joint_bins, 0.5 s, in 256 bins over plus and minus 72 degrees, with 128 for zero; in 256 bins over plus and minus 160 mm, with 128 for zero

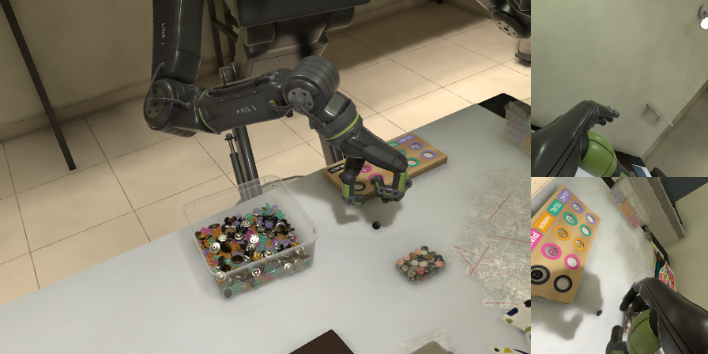R joints 43 18 -42 93 49 -79 -42, 525 -39 53, 30 -14 -94, 16 98 -10, 13, tips 17 26 105, 18 65 107, 7 44 73, -10 40 65, -21 39 59. L joints 38 39 -16 120 46 -44 89, 544 133 390, 38 -92 -11, -91 -35 -22, 96, tips 15 12 123, 21 -106 124, 4 -106 125, -13 -107 122, -28 -104 102. Torso joints 342. Camera 1066 -311 602, -77 15 -62, 26 96 -9

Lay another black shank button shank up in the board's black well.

118 127 121 141 89 135 154 33 128 130 128 128 128 129 128 128 127 128 129 128 128 129 128 128 128 128 128 128 128 128 255 128 128 128 128 128 128 128 128 128 128 128 128 128 128 128 128
